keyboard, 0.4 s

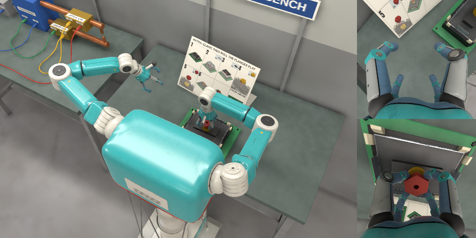R 85 1417 952, 1 100 0, -44 0 90, 43, tips 0 -28 123, 28 0 123, 0 28 122, -28 0 123. L -178 1305 1144, 52 83 21, 74 -31 -60, 94, tips 0 53 124, 54 0 123, 0 -54 123, -54 0 123. Base. Camera 1522, -3 82 57, 100 4 0

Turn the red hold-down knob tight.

R> i1 e22 x14 index 0 -1 0 middle 0 1 1 ring 0 -1 1
